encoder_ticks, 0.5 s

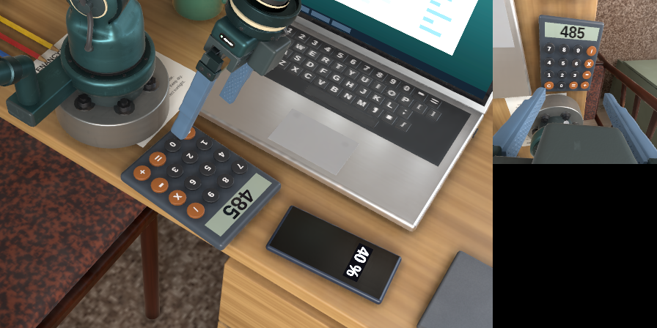R joints -15 3 119 -8 74 23, 163 -27 869, -23 -20 -95, -5 -98 21, 80. Camera 465 -505 1508, -28 54 -79, 84 54 8
1874,2086,3406,1962,2886,2306,80

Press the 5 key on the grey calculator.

done
